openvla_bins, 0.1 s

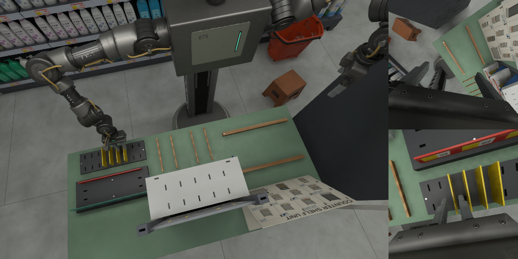R -405 101 1080, 8 60 80, -97 22 -6, 26. L 521 -174 707, 1 36 93, -52 80 -30, 110. Base. Camera 1109, -1 -36 -93

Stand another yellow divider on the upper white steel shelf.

128 128 129 128 127 128 60 128 128 128 128 128 128 255 128 128 128
